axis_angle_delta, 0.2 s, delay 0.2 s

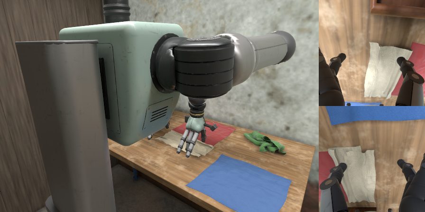R 415 -27 60, 3 1 -100, -100 0 -3, 114, tips 0 -67 145, 23 103 129, 0 65 147, -23 102 129. L 424 202 60, 4 1 -100, 100 1 4, 115, tips 0 67 145, 23 -103 129, 0 -66 147, -23 -101 131. Base. Camera -287 -435 520, 71 63 -32, 66 -75 -2

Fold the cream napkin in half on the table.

right position: 3.0 0.4 -0.7; rotation: -0.01 -1.00 -0.01 6.0; gripper: 8.7; thumb: 0.0 1.2 0.0; index: 0.0 0.0 0.0; middle: 0.0 -1.7 -0.1; ring: 0.0 0.0 0.0
left position: 3.2 0.3 -0.7; rotation: 0.00 -1.00 0.07 6.0; gripper: 8.8; thumb: 0.0 -1.2 0.0; index: 0.0 0.0 0.0; middle: 0.0 1.8 0.0; ring: 0.0 -0.3 -0.3
base: 0.0 0.0 0.0
